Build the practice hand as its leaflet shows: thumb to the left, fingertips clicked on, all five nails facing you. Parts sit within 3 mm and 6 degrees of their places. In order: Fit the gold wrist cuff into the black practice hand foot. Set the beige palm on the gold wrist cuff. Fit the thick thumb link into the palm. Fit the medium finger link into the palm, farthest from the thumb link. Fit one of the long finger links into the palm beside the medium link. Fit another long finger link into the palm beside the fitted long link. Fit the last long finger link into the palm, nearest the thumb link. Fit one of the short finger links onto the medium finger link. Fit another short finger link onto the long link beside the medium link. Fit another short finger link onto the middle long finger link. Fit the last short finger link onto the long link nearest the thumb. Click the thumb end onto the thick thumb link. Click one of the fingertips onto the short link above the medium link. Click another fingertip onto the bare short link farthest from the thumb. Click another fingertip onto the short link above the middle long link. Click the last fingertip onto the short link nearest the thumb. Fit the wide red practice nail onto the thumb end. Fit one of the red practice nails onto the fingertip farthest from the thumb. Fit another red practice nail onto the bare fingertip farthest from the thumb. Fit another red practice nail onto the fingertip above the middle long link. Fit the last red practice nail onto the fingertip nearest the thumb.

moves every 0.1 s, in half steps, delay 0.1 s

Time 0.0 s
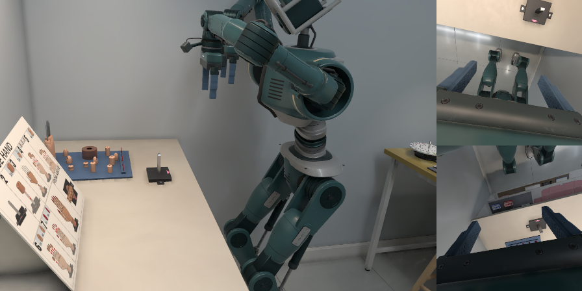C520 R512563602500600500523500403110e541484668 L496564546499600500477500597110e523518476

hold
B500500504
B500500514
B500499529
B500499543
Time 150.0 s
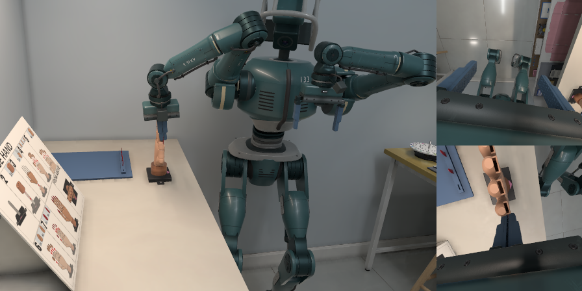C520 R461605543506598519596489525001e523513530 L577578515500600499400500494110e650532530

R502510500
hold
R500500500
hold
hold
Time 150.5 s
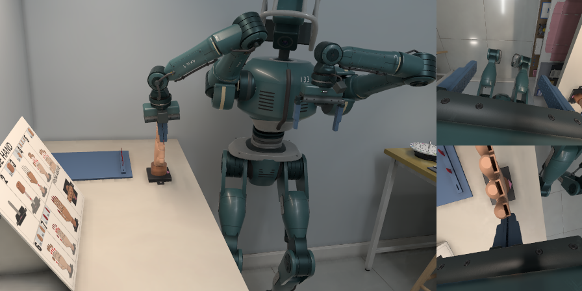C520 R461606543506598519596490524001e523513530 L577578515500600499400500494110e650532530

hold
hold
hold
R500500500500500500511
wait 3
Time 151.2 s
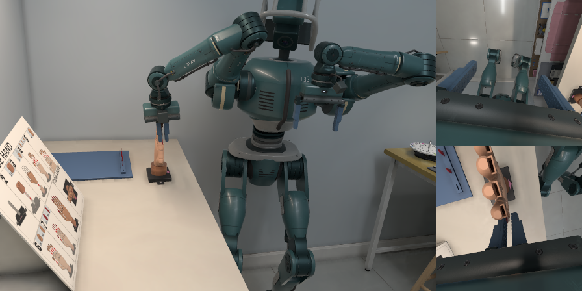C520 R461606543506598519596490525012e523513530 L577578515500600499400500494110e650532530

R500500500500500500504
R498488500
R492468499
R475464494
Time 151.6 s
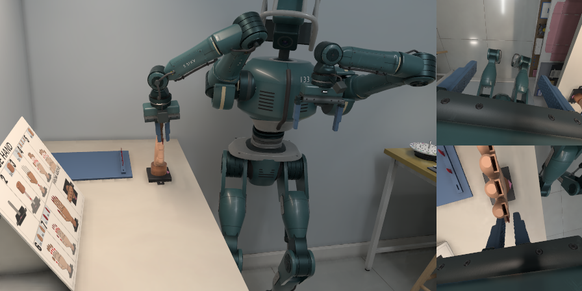C520 R461605543506598519596490525016e523513530 L577578515500600499400500494110e650532530

R453476489
R433500502
R418518530498500502500e406492490
R420534560495498503500e394486502
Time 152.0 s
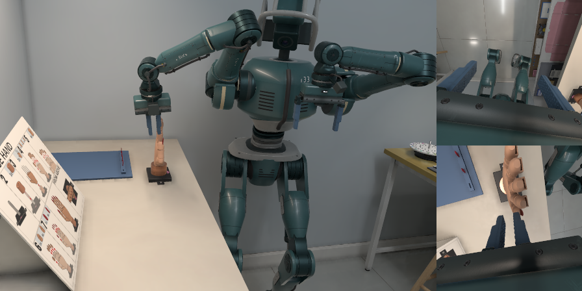C520 R452600542506598519596490525016e516512529 L577578515500600499400500494110e650532530

R428544584495498505500e389486513
R438550598497498506500
R440550600495498505500
R440552602495498505500
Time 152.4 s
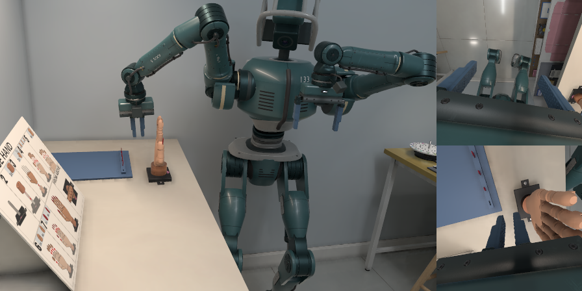C520 R436609558503599516596493526016e493510531 L577578515500600499400500494110e650532530

R440552602497498506500
R440552602497498506500e381508577
R440552600497498506500e387512590
R445550597497498506500e401520588
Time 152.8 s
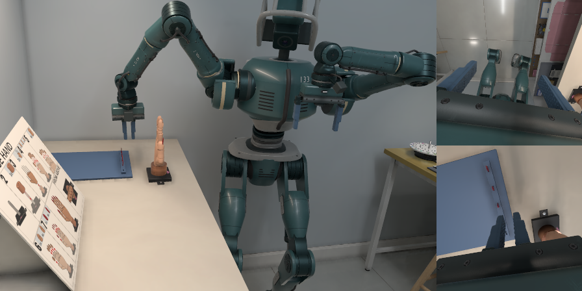C520 R424620580500599513596496527016e466510544 L577578515500600499400500494110e650532530

R450546587497500506500e420530575
R462540563497500504500e442534546
R479534533e462530522
R490522513e480516511
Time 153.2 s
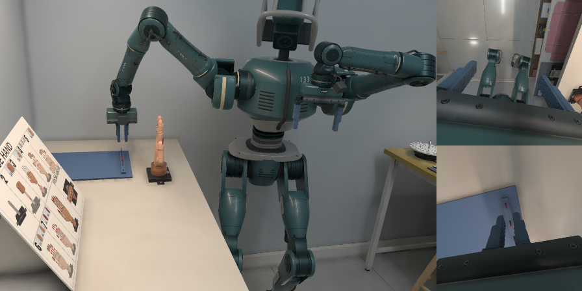C520 R414630598498599511596499528016e449516559 L577578515500600499400500494110e650532530

R497510504e493506505
hold
hold
R500502500
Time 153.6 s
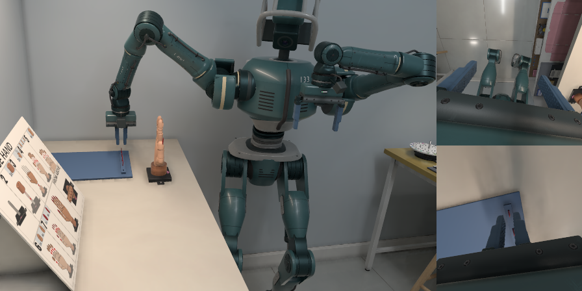C520 R412633600497599511596500528016e446519560 L577578515500600499400500494110e650532530

R500512500
R500524500500500502500
R500528500
R500524500e488516500
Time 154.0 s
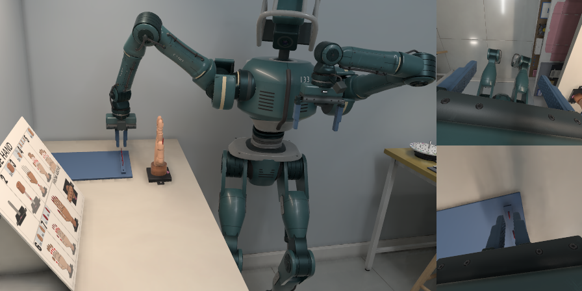C520 R412637600496599511596501528016e445520561 L577578515500600499400500494110e650532530

R500514500
hold
hold
hold
R500500500500500500484
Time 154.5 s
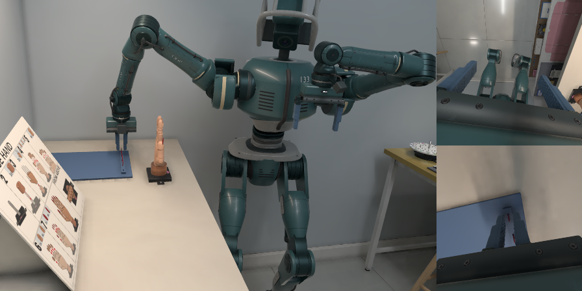C520 R413639600496599511596501528016e443522562 L577578515500600499400500494110e650532530

hold
hold
hold
hold
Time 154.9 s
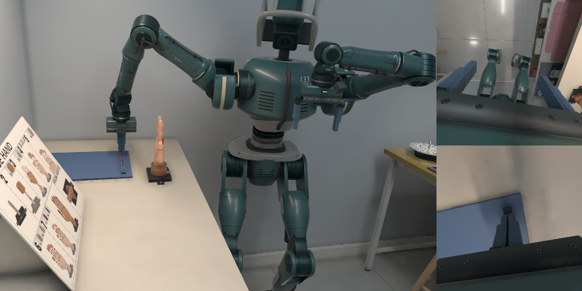C520 R412639600496599511596501528001e443522562 L577578515500600499400500494110e650532530

hold
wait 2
R502472498
R509442493
R530418476500500498500
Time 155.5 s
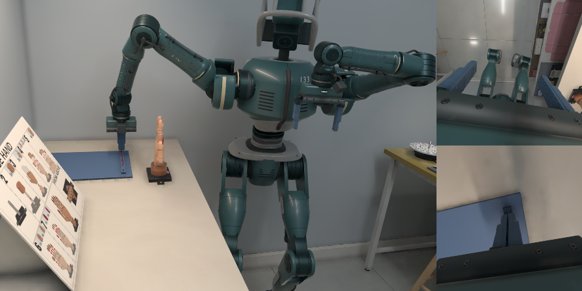C520 R413637600496599511596501528001e444521561 L577578515500600499400500494110e650532530

R551406459503502494500
R565398449503502492500
R569396446501502492500
R571396446501502492500
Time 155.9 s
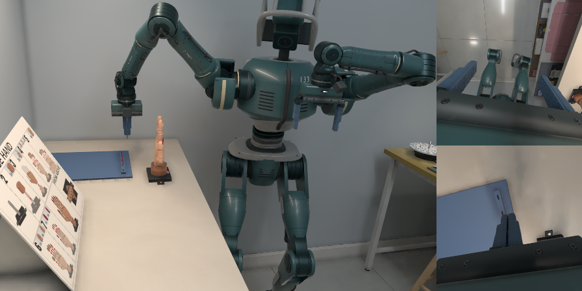C520 R422618592499599512596498527001e462511548 L577578515500600499400500494110e650532530

R571398446501502492500e632480446
R571402444501502492500e634488458
R571408444501502492500e632498468
R574430443e623510475
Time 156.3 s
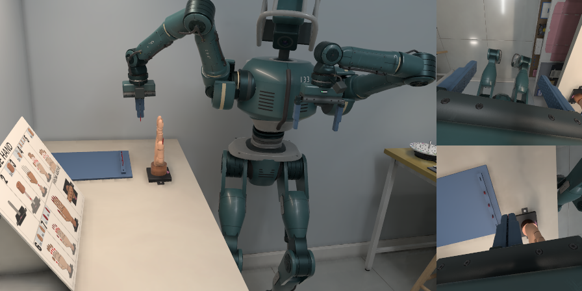C520 R436596581503599513596494526001e490506536 L577578515500600499400500494110e650532530

R574454443501502496500e612516481
R564480451501500496500e591520488
R548496463e564520494
R528504478e535512497
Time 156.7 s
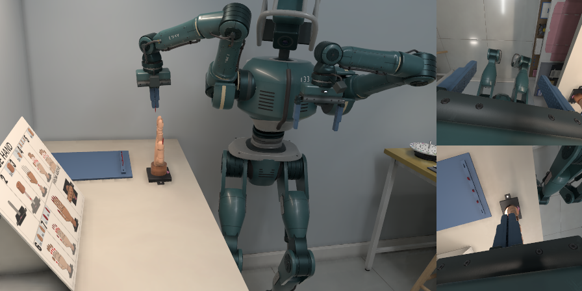C520 R451585569505599514596491525001e514509531 L577578515500600499400500494110e650531530

hold
hold
hold
R500502500
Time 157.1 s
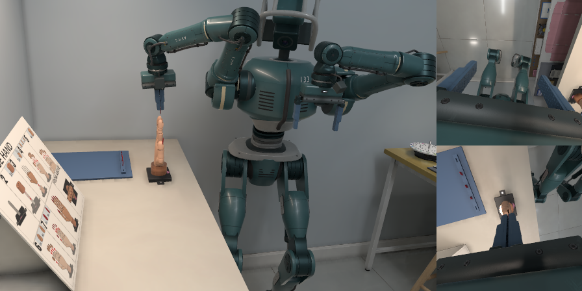C520 R455586566506599514596490526001e518511531 L577578515500600499400500494110e650532530

R502506500500502500500
R502510500
R502510500
R502510500
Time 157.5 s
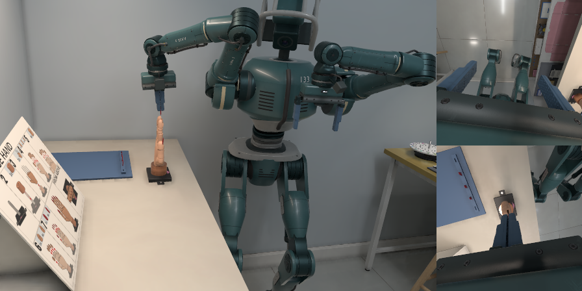C520 R455587566507599513596490525001e518511531 L577578515500600499400500494110e650532530

R500512500
R498512500
R498510500
R498510500
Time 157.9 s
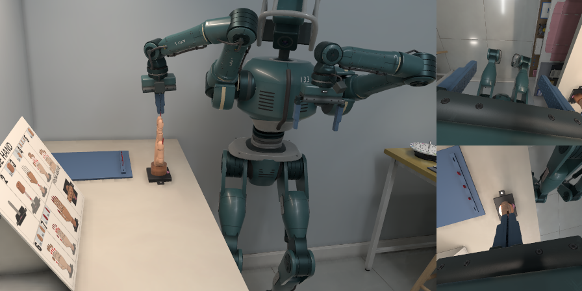C520 R455589566506599513596490525001e517512530 L577578515500600499400500494110e650532530

R498512500
R498512500
R500510500
R502510500
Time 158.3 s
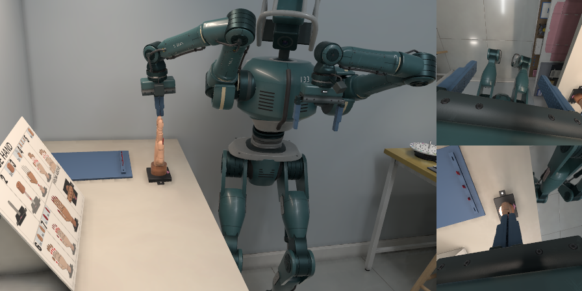C520 R455592566506599513596490525001e516512529 L577578515500600499400500494110e650532530

R502512500
R500510500
hold
R500500500
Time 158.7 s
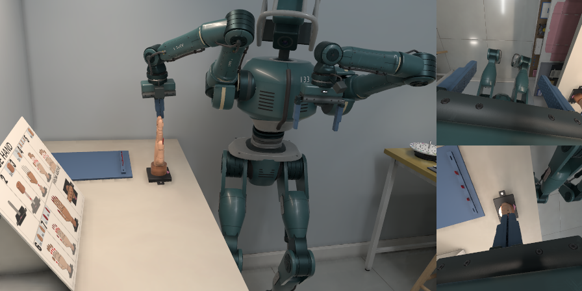C520 R455594566506599513596490525001e515513529 L577578515500600499400500494110e650532530

hold
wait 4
R500500500500500500511
hold
hold
